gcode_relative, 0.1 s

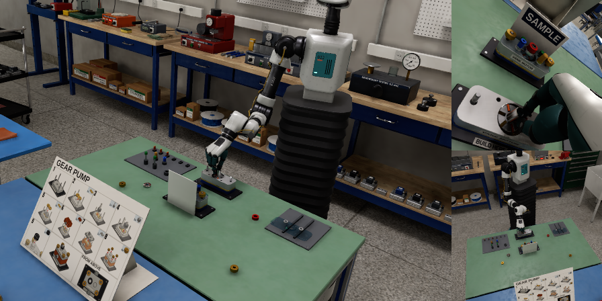R 478 -349 74, 7 -2 -100, 86 -50 7, 0, tips 15 40 124, 17 54 125, 7 45 63, -10 43 56, -22 42 51. Base. Camera 1999 6 905, -89 -19 -43, -25 96 9

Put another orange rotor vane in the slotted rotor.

G91 G1 X0.0 Y-0.1 Z-1.2
